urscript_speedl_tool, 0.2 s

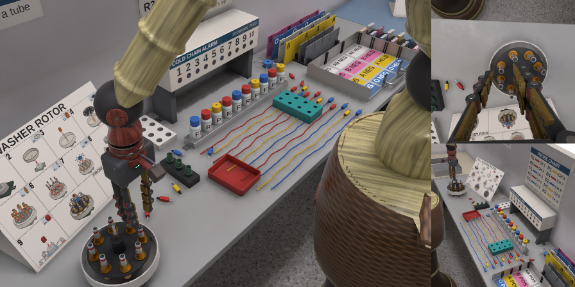R -166 673 562, -1 100 0, -63 0 -78, 37. Base. Camera 871, 0 65 76, 100 0 0

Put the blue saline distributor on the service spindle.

speedl(in_tool([-0.047, -0.264, -0.042, -0.02, 0.01, -0.46]), a=5)
rq_move(165)
set_base([0.000, 0.000, 0.00])
